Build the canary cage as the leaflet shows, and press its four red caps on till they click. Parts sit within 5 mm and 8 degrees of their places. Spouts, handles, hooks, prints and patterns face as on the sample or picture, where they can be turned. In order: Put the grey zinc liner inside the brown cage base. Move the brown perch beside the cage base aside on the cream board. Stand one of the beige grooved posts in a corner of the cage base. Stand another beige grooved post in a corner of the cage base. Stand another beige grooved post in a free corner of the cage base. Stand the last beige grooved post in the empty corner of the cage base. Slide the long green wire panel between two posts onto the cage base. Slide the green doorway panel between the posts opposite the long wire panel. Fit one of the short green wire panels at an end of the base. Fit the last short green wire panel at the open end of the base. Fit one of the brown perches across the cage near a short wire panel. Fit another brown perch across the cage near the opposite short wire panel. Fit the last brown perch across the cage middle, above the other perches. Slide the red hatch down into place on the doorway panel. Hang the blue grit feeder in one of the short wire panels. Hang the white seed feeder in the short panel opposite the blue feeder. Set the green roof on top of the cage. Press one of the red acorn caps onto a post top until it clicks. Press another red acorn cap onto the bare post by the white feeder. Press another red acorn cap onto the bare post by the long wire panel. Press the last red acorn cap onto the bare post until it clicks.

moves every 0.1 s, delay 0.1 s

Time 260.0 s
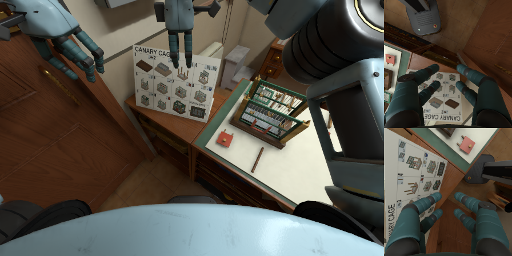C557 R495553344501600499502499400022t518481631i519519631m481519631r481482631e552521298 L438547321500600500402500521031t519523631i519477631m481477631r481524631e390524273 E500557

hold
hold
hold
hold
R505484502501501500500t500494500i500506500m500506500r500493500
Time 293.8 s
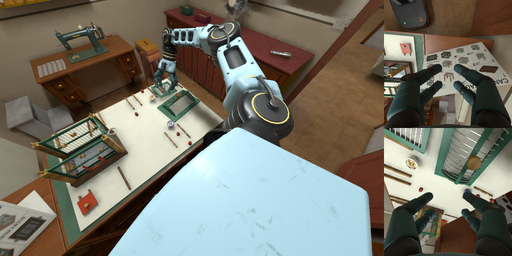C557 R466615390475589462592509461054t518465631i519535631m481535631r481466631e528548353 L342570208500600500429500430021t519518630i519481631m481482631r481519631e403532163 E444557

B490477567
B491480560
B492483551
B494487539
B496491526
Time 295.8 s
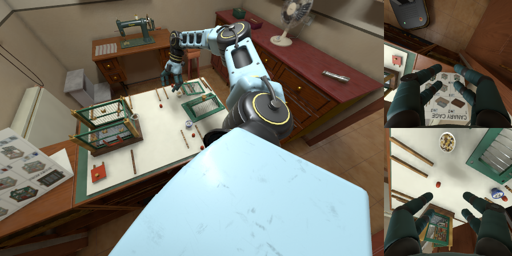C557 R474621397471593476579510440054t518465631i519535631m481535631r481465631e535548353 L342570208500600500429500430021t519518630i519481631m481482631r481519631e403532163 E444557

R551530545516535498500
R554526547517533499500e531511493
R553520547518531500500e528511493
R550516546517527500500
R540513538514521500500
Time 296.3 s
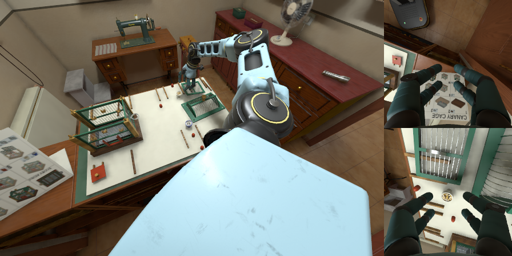C557 R493632416470595510546524414054t518465631i519535631m481535631r481465631e548551351 L342570208500600500429500430021t519518630i519481631m481482631r481519631e403532163 E444557

R528511529511515500500
R516509519508509500500
R509506511505505500500
R505504506503503500500
hold
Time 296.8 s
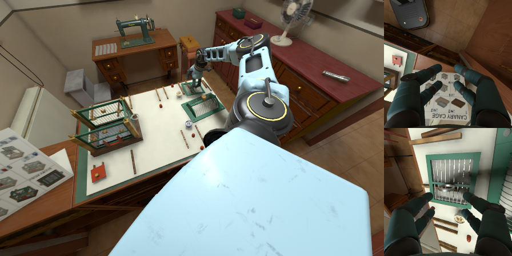C557 R503636427472592526531534411054t518465631i519535631m481535631r481465631e550553350 L342570208500600500429500430021t519518630i519481631m481482631r481519631e403532163 E444557

hold
hold
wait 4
R501499500
hold
hold
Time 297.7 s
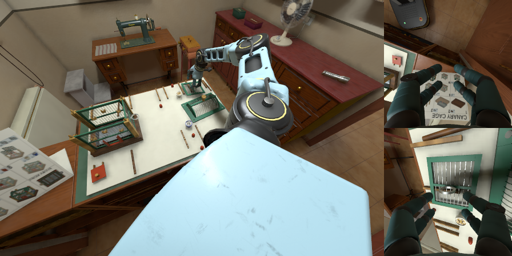C557 R503637427473592528530535411054t518465631i519535631m481535631r481465631e550554350 L342570208500600500429500430021t519518630i519481631m481482631r481519631e403532163 E444557

hold
R497506502501500500500
R494513504
R492519506
R492520506
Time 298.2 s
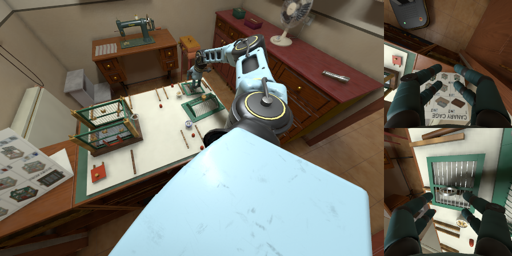C557 R502639429473592528530536411054t518465631i519535631m481535631r481465631e548555351 L342570208500600500429500430021t519518630i519481631m481482631r481519631e403532164 E444557

R495516504
R497510502
hold
hold
hold
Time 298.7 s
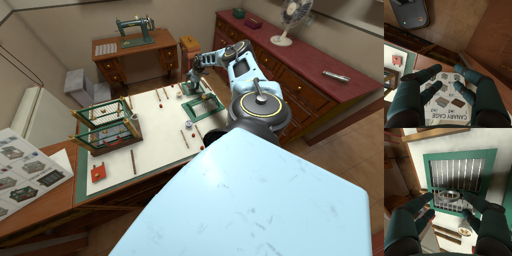C557 R500645430473592528530536411054t518465631i519535631m481535631r481465631e541559351 L342570208500600500429500430021t519518630i519481631m481482631r481519631e403532163 E444557

hold
Rt500506500i500494500m500494500r500506500
Rt500512500i500488500m500488500r500512500
Rt500512500i500488500m500488500r500512500
Rt500512500i500488500m500488500r500512500
Rt500501499i500498499m500499499r500502499
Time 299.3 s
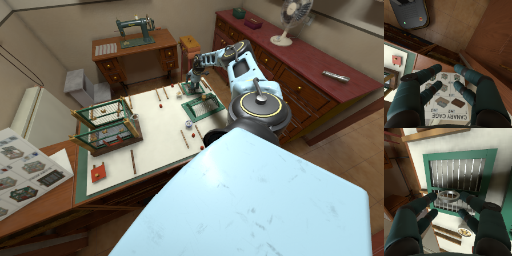C557 R500645430473592528530536411036t518474631i519527631m481526631r481474631e541559351 L342570208500600500429500430021t519518630i519481631m481482631r481519631e403532163 E444557

Rt500503498i500492497m500497498r500504498
Rt500507497i500487496m500493497r500507497
Ri500486496m500491498r500509497
R501498499t500510498i500486496m500491498r500509498
R501494499i500485496
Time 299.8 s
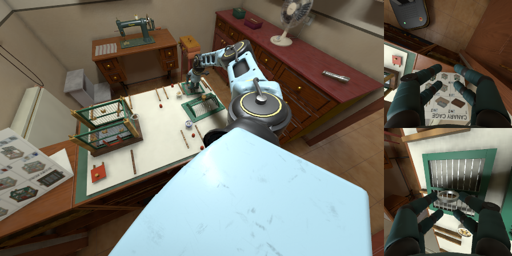C557 R500645430473592528530536411034t518475631i519526631m481516628r481485628e541559351 L342570208500600500429500430021t519518630i519481631m481482631r481519631e403532163 E444557

R501488499r500503499
R501480499m500499500
R500476498
R500480498
R500487498
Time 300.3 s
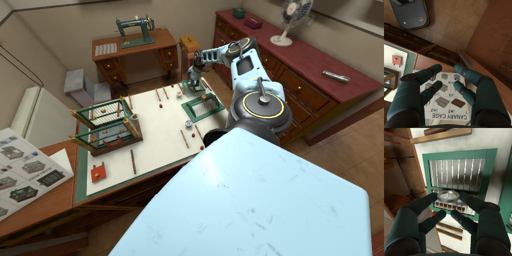C557 R500639430473592528530536411034t518476631i519526631m481512628r481489627e544556351 L342570208500600500429500430021t519518630i519481631m481482631r481519631e403532163 E444557

hold
hold
hold
R501499499
R501496499
R501484499
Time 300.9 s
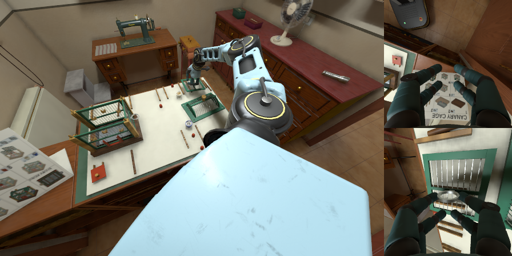C557 R500637430473592528530536411034t518476631i519526631m481513628r481489627e545555351 L342570208500600500429500430021t519518630i519481631m481482631r481519631e403532163 E444557

R501469499
R501458498
R501456498
R501467498
hold
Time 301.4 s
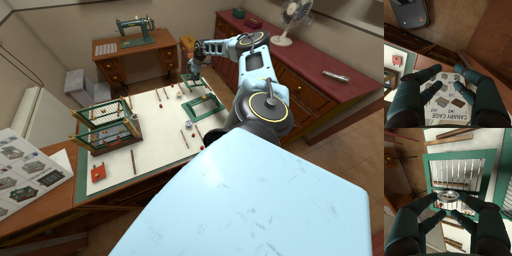C557 R500625430473592528530536412034t518476631i519526631m481513628r481489627e551551350 L342570208500600500429500430021t519518630i519481631m481482631r481519631e403532163 E444557

hold
hold
hold
hold
E502500
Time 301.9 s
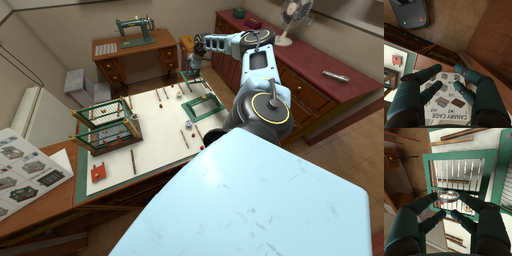C557 R500622430473592528530536411034t518476631i519526631m481513628r481489627e551550350 L342570208500600500429500430021t519518630i519481631m481482631r481519631e403532163 E444557

E515500
E541500
E574500
E606500
E631500
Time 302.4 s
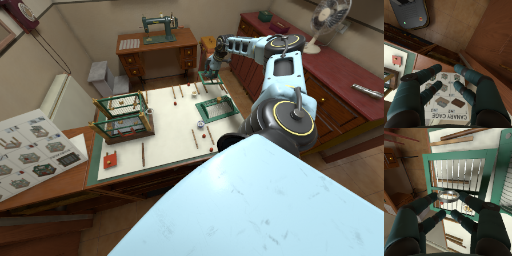C557 R539622427479592533512536407034t518476631i519526631m481513628r481489627e573550338 L340570240500600500417500445021t519518630i519481631m481482631r481519631e391532184 E455557

E646500
E649500
E641500
E623500
E594500
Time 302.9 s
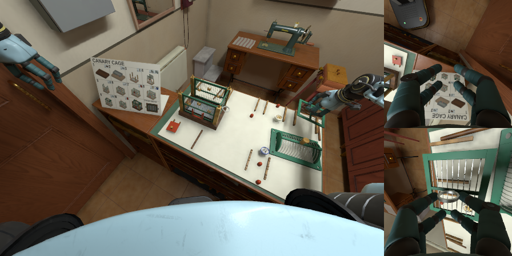C557 R662622348507592538445536425034t518476631i519526631m481513628r481489627e626550260 L389570349500600500402500518021t519518630i519481631m481482631r481519631e388532274 E499557

E559500
hold
hold
hold
hold
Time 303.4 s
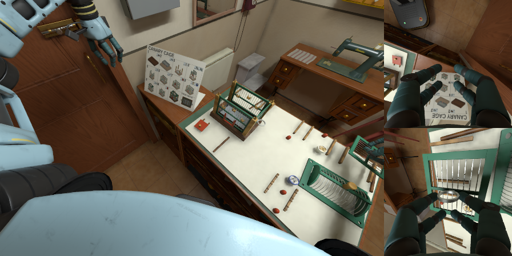C557 R687622301517592535427536442034t518476631i519526631m481513628r481489627e628550226 L424570374500600500410500543021t519518630i519481631m481482631r481519631e402532302 E514557

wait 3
B501502495
B503506483
B506510469
B508514456
B510518445
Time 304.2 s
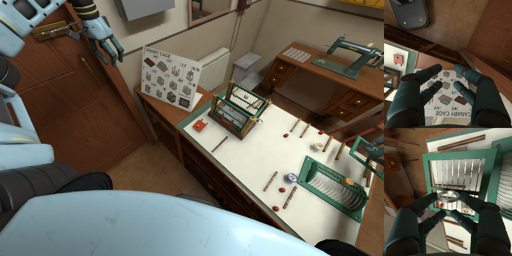C557 R687622301517592535427536442034t518476631i519526631m481513628r481489627e628551227 L424570375500600500410500543021t519518630i519481631m481482631r481519631e402532303 E514557

B512521436
B514522430
B515523427
B515523426
B514523428
